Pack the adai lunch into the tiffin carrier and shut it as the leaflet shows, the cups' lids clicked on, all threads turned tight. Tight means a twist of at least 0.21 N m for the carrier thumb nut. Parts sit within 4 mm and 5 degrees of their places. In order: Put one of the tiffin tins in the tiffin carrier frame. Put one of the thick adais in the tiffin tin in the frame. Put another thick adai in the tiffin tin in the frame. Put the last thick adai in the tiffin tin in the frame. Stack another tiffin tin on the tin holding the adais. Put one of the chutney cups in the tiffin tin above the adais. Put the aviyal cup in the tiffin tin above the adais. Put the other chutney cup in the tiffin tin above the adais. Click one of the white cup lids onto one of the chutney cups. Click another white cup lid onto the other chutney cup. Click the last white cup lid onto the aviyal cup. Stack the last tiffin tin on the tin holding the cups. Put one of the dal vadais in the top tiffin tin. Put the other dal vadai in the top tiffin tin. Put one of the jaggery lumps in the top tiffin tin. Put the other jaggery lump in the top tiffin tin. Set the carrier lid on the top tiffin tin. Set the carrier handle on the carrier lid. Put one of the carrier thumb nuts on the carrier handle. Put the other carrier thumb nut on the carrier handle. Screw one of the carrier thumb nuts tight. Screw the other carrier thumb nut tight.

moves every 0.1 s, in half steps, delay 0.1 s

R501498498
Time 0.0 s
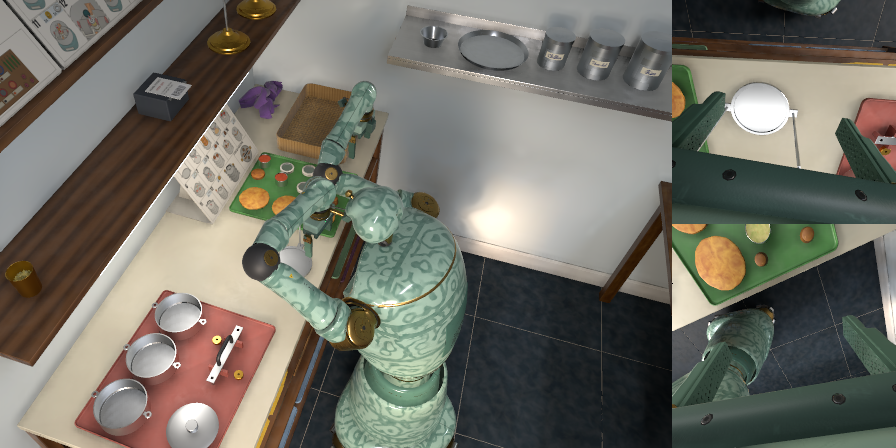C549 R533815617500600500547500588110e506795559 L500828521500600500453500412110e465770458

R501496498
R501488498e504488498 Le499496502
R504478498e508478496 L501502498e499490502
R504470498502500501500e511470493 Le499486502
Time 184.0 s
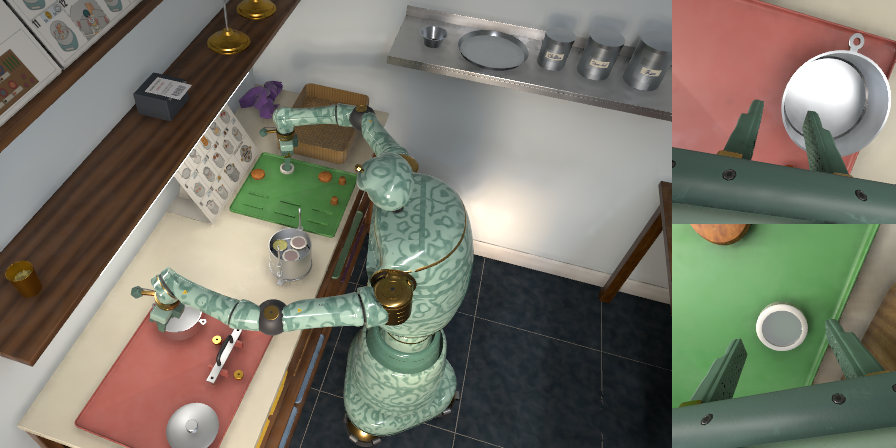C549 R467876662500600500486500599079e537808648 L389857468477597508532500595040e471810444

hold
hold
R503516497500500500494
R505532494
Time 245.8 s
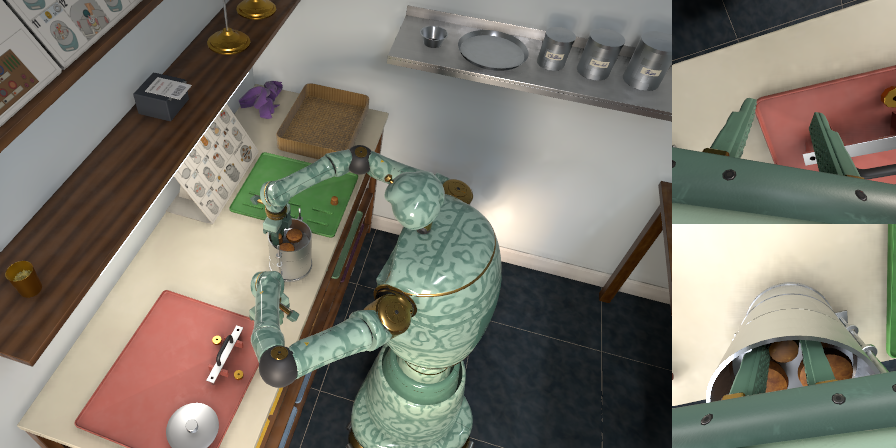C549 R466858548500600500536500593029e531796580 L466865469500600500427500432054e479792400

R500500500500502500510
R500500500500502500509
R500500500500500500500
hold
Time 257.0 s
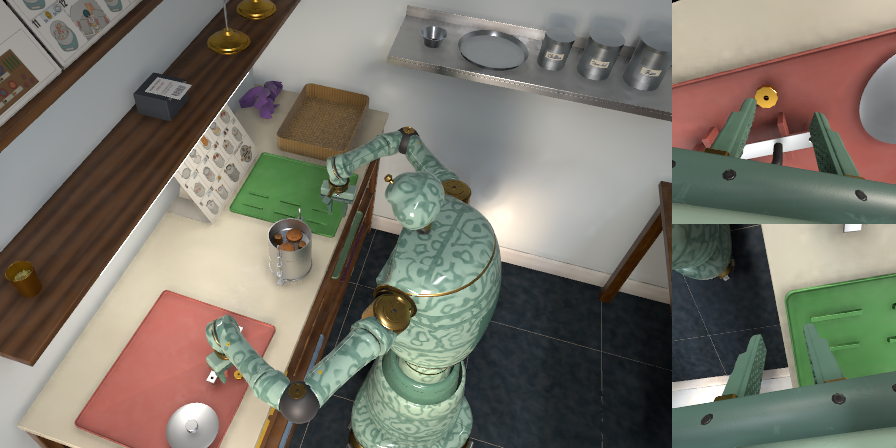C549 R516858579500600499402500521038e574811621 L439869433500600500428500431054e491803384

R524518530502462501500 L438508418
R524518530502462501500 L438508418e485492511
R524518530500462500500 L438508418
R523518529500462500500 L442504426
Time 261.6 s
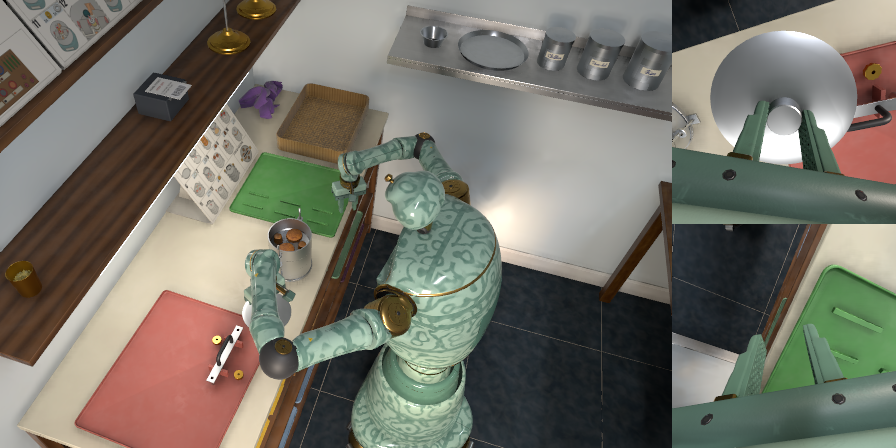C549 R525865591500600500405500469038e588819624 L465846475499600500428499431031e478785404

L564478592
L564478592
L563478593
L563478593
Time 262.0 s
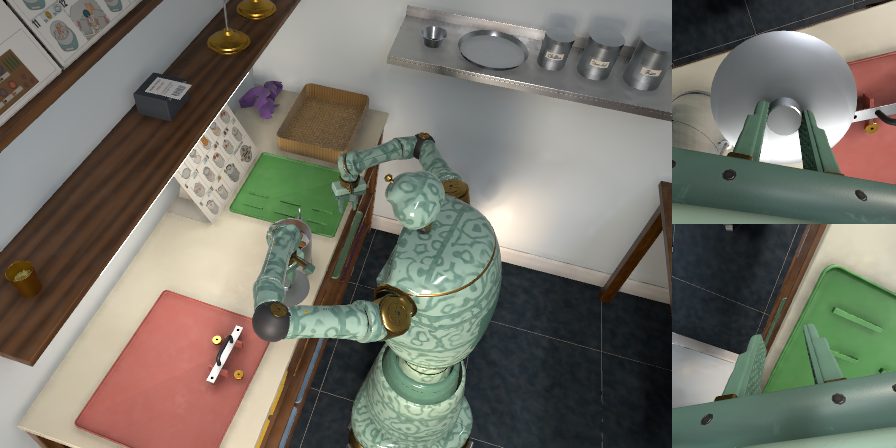C549 R525865591500600500405500469038e588819624 L480841496500600499428499431031e473773428

L564478592
L562480592
L559480595503500500500
L541484598
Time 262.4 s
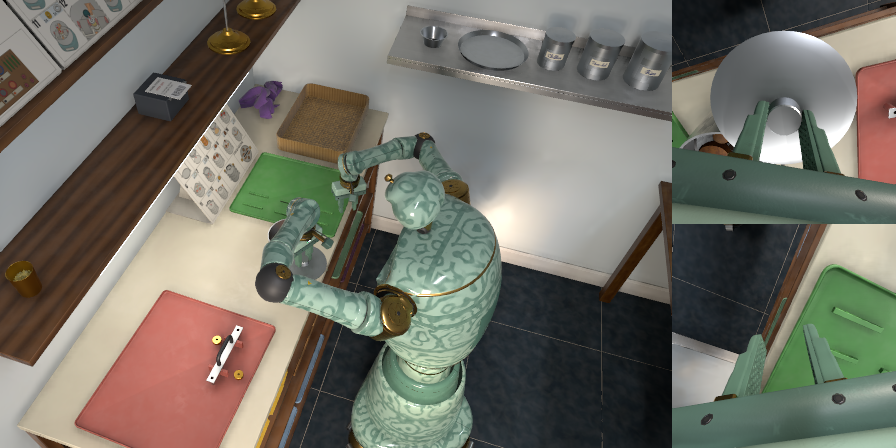C549 R525865591500600500405500469038e588819624 L491837513500600499428499431031e475768444

L513492601
L475502593
L439510577502500501500
L419516560
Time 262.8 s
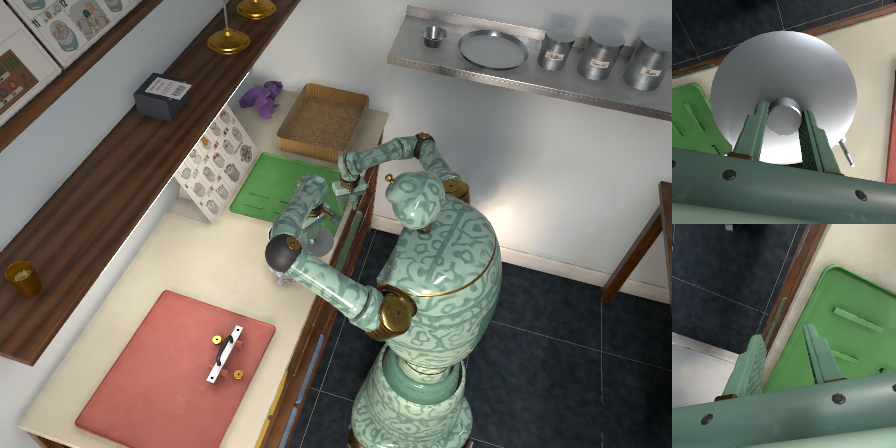C549 R525865591500600500405500469038e588819624 L492836535500600499428500431031e479770467

L418518544
L436514528
L468506510
L493502502
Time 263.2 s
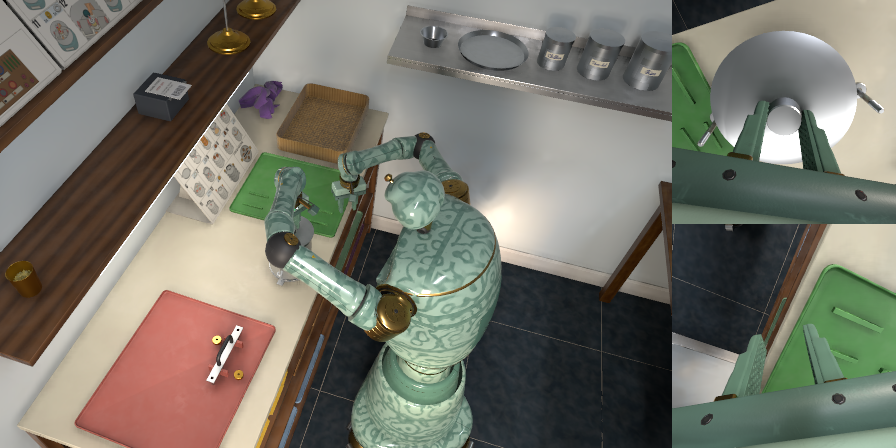C549 R525865591500600500405500469038e588819624 L478839543500600500428500431031e478776471

hold
hold
L503508500
L504516498
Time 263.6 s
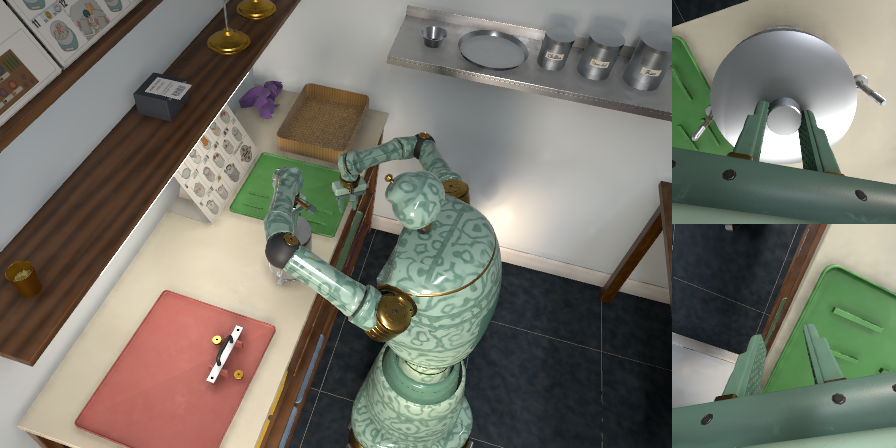C549 R525865591500600500405500469038e589819624 L477839544500600500428500431031e478776472

L504520498
L501516498
L500510500
hold
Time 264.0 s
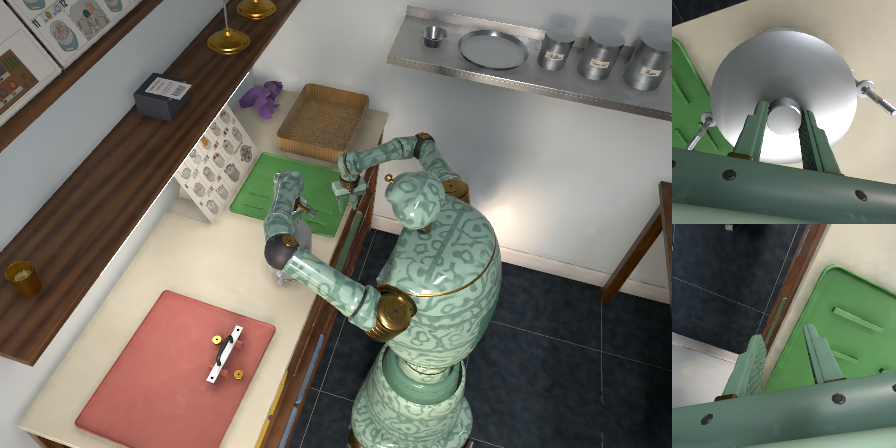C549 R525865591500600499405500469038e589819624 L477843543500600500428500431031e477778472

hold
L503500500500500500514
hold
hold
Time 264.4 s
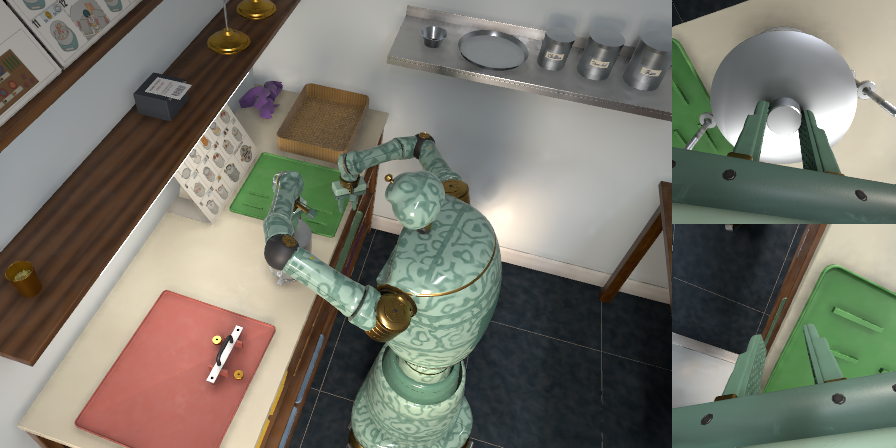C549 R525865591500600500405500469038e589819624 L477844544500600500428500431042e477778472

hold
L498492499
L495460493502496501500
L489432485502492501540
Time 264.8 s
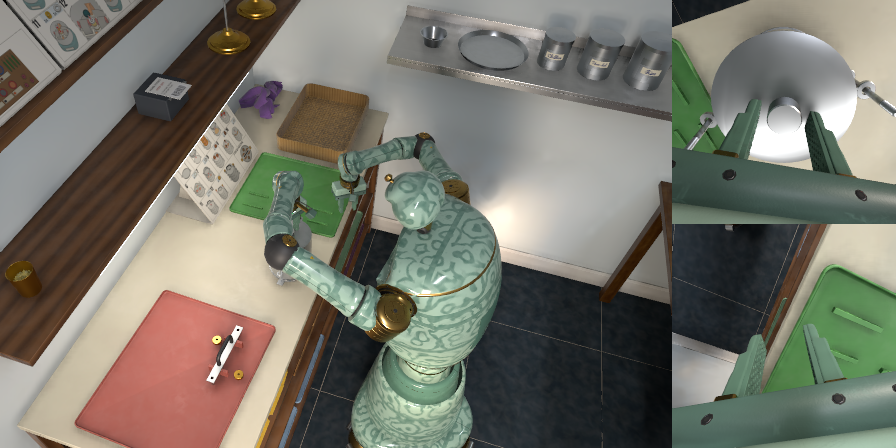C549 R525865591500600499405500469038e589819624 L477843543500600500428500431045e477778472

L470440457500488500540
L448472431498482499540e489478441
L435502415498480499526
L432520413500480500500
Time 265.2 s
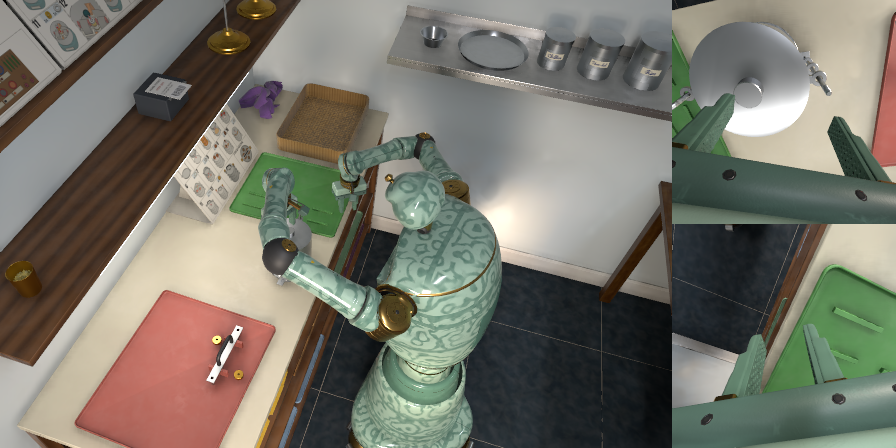C549 R525865591500600499405500469038e589819624 L469833533500600500435500424107e476772463

L436530411500480500500
L439532411497480500500
L440532409497480500500
L444532407500480500500
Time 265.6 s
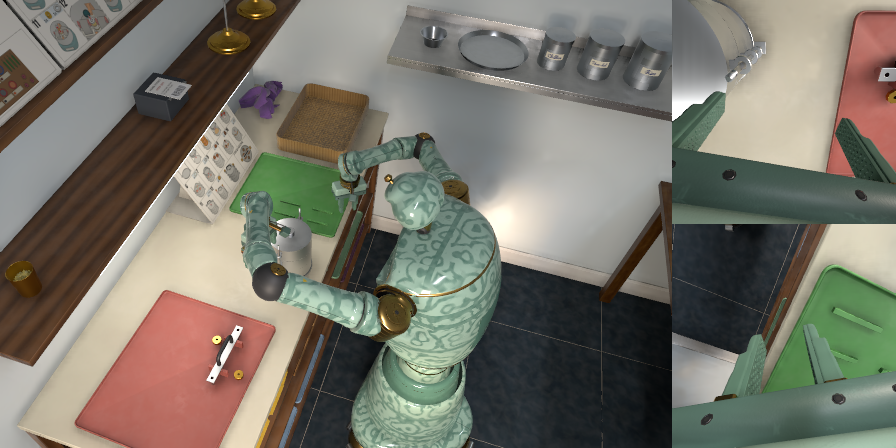C549 R525865591500600499405500469038e588819624 L454840512500600500449500414110e471776443

L448532403500480500500
L453530402499480502500
L458530400499482502500
L462530399498482499500
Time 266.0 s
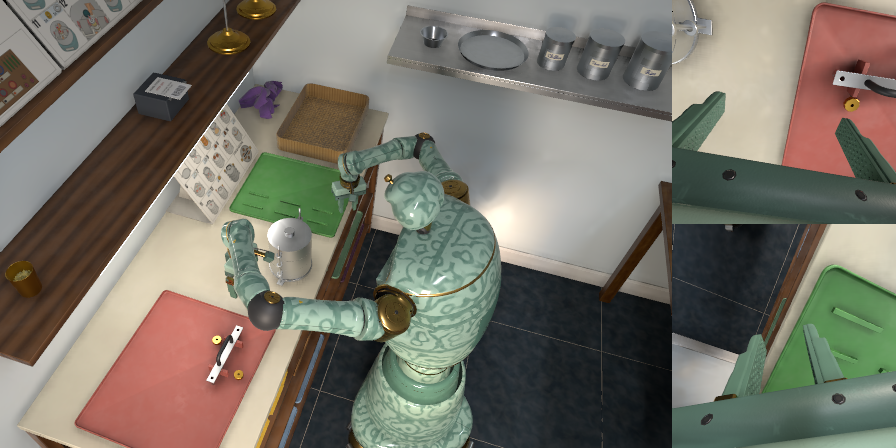C549 R525865591500600499405500469038e588819624 L444846495500600500460500408110e470780430

L467530398498488499500
L470532395
L473530395
L473530398e522528432
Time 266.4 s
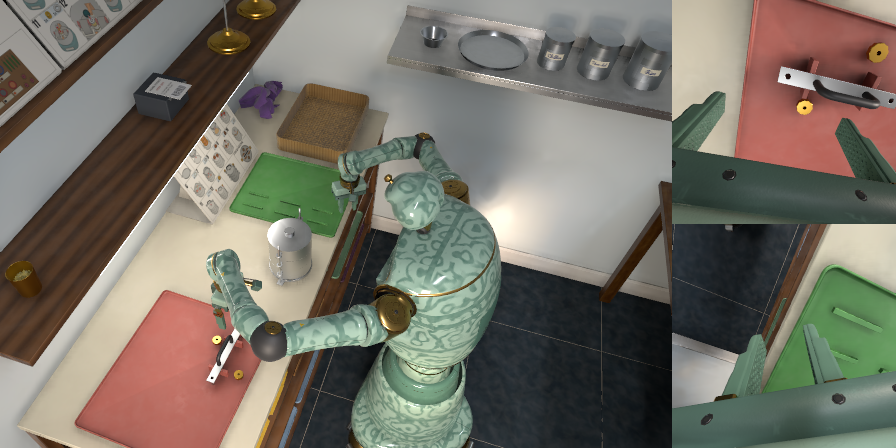C549 R525865591500600499405500469038e588819624 L436854470500600500467500406110e474789409

L475528404e523522444
L478522420
L488512451
hold
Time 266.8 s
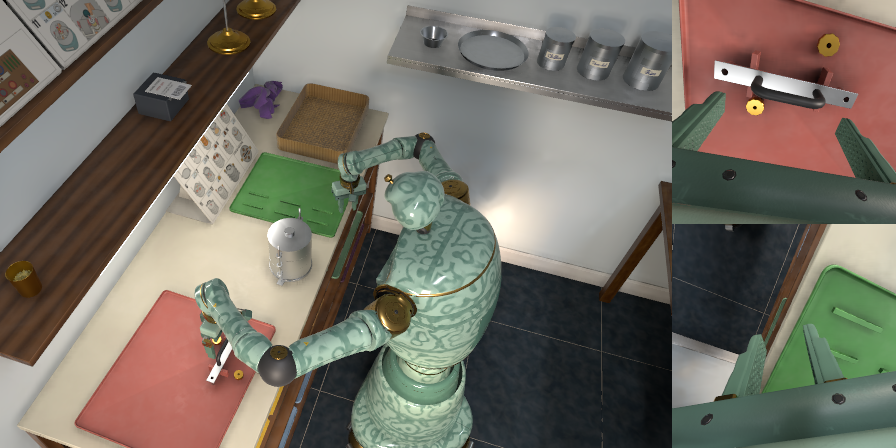C549 R525865591500600500405500469038e588819624 L431859454500600500467500406110e479793400

L501500498
hold
L502502501
L505520504
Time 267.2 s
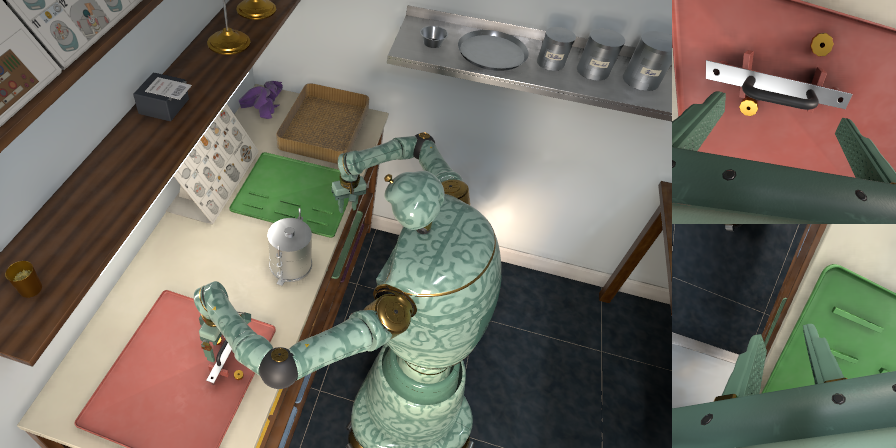C549 R525865591500600500405500469038e588819624 L431859454500600500467500406110e479793400

L508538506
L507548504
L504548501
L501546498
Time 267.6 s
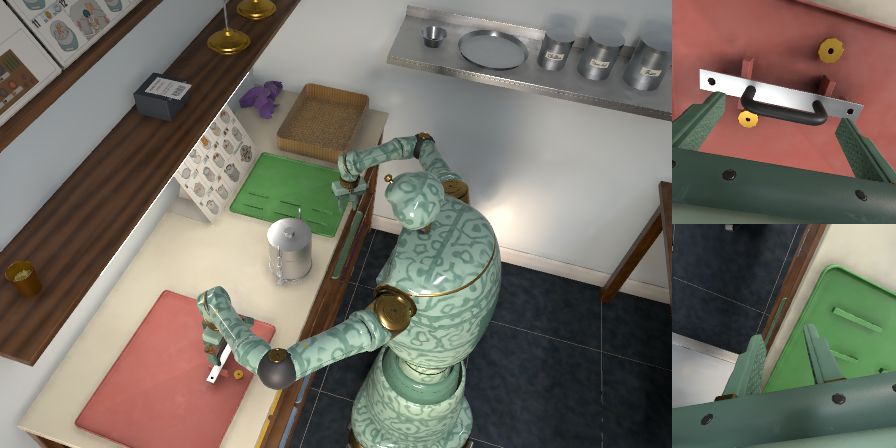C549 R525865591500600500405500469038e588819624 L433867454500600500467500406110e478795400

L500540500
L500526500
L501512498
hold
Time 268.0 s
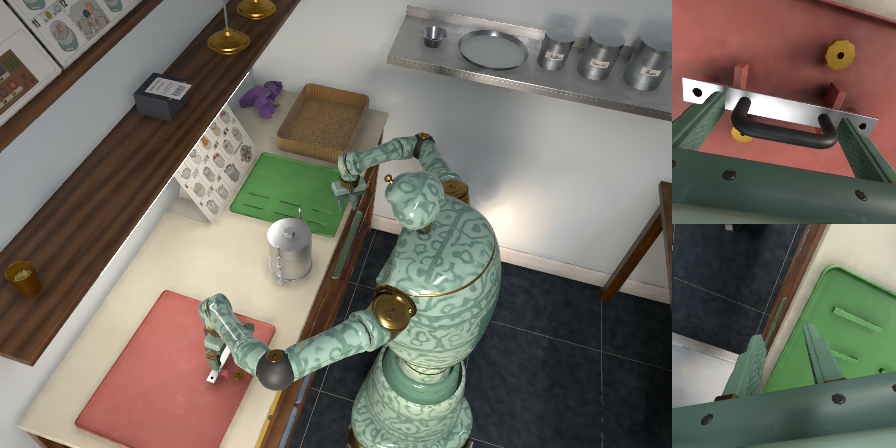C549 R525865591500600500405500469038e588819624 L432875454500600500467500406110e477799401

hold
hold
L502498501500500500460
L502498501500500500460
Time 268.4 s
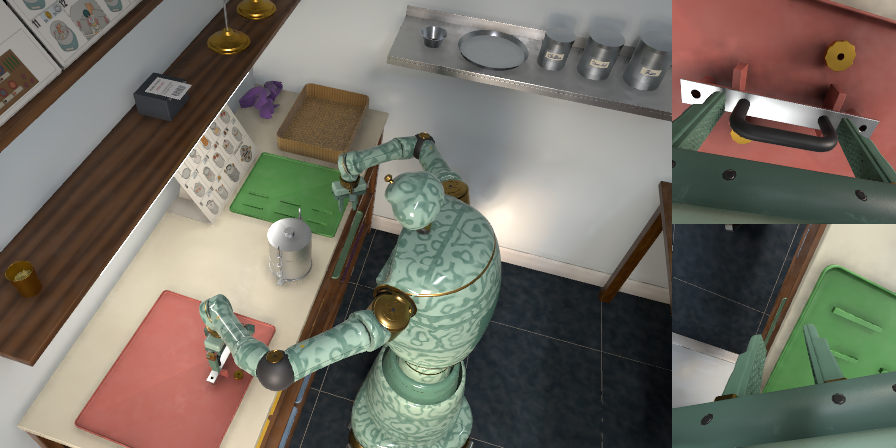C549 R525865591500600500405500469038e588819624 L433875454500600500467500406095e477799401

L500498500500500500460
L500498500500500500490
L502478501500500500490
L502442504500500500490
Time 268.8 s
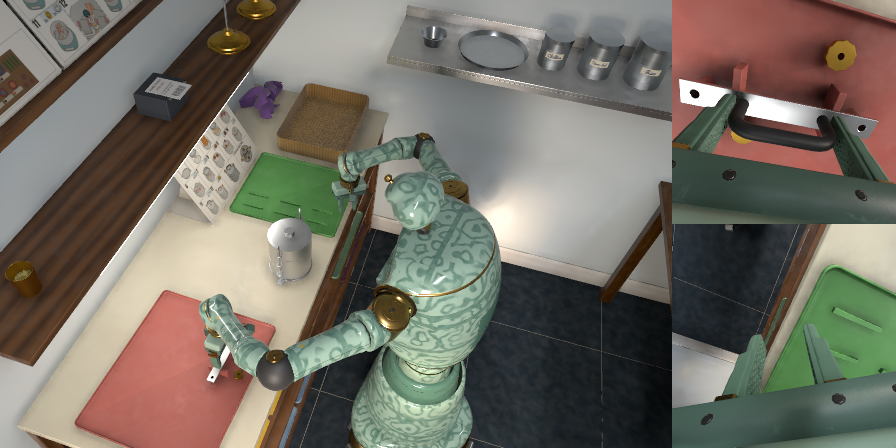C549 R525865591500600500405500469038e588819624 L433874455500600500467500406091e477799401

L507412514
L511398530e500456510
L519404549500502500500e497448526
L527416568
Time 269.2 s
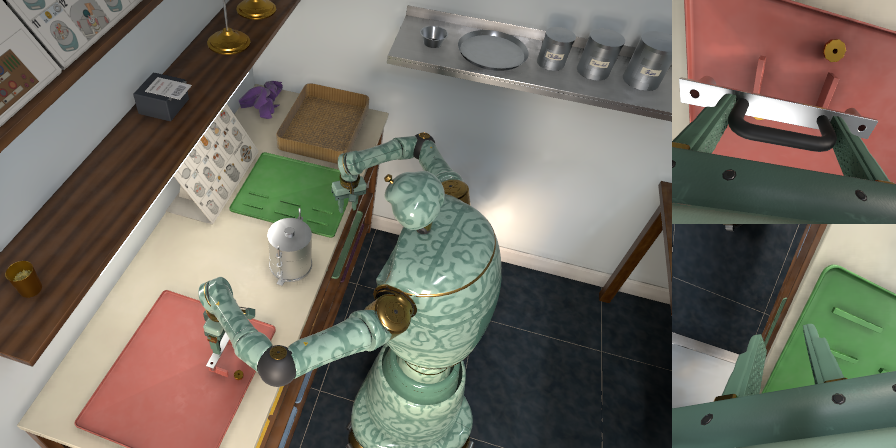C549 R525865591500600500405500469038e588819624 L435854460500600500466500406091e477790403

L531432582
L535444593
L538454599
L538462599
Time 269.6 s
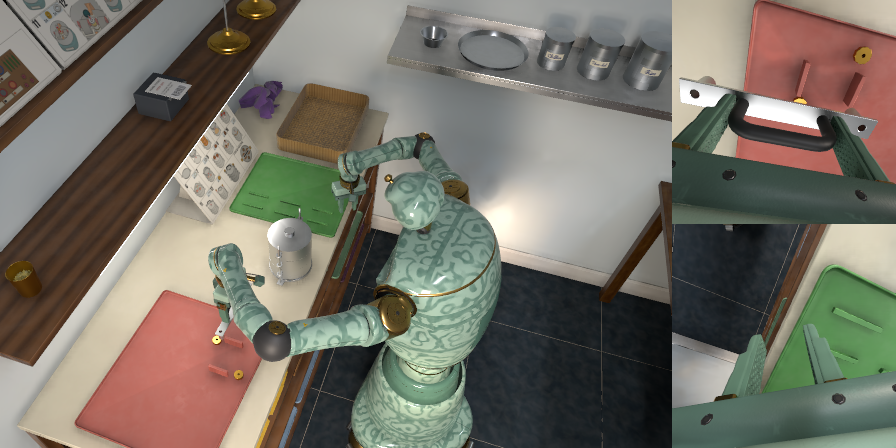C549 R525865591500600500405500469038e588819624 L442842479500600499466499406091e474781415

L538464599
L540464600
L540462600502502501500
L540462600
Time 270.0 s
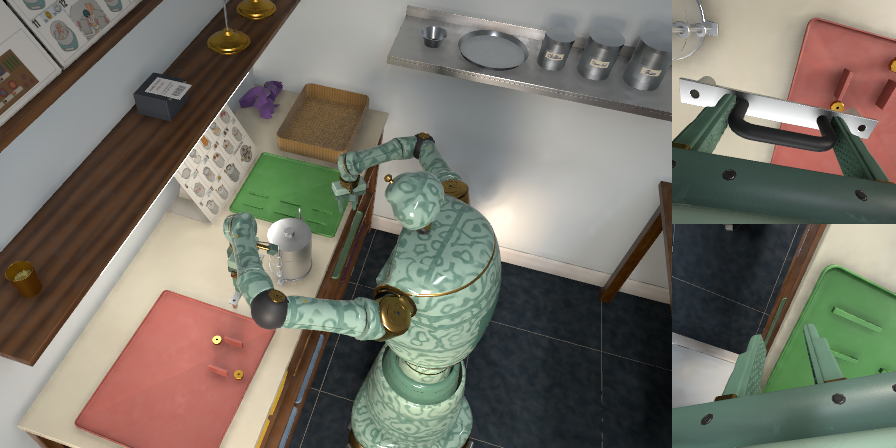C549 R525865591500600500405500469038e588819624 L449836497500600499466499406091e473775428

L540462600
L540464600
L538464599
L540464600502502501500
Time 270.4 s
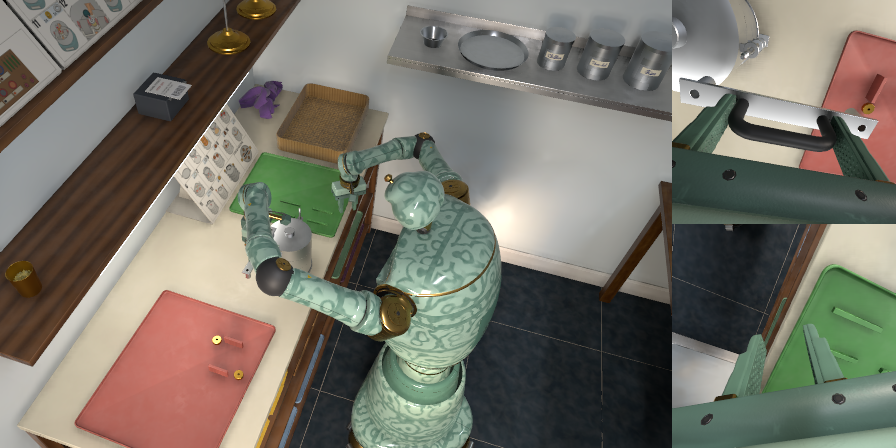C549 R525865591500600500405500469038e588819624 L457829519500600499465499406091e474769447

L542466597
L548468596e526504591
L556480580e518516569
L565500551e510514542
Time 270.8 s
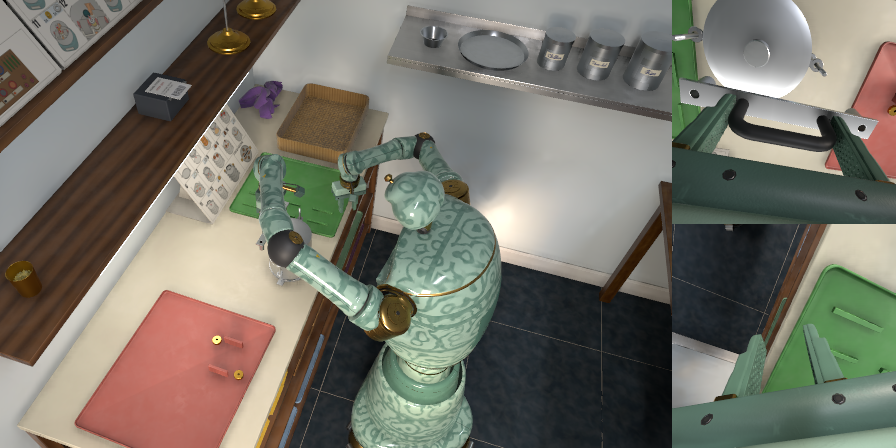C549 R525865591500600500405500469038e588819624 L467822539500600499464499407091e480768466

L552510525e507502516
L528504507
L508500499501502498500
hold
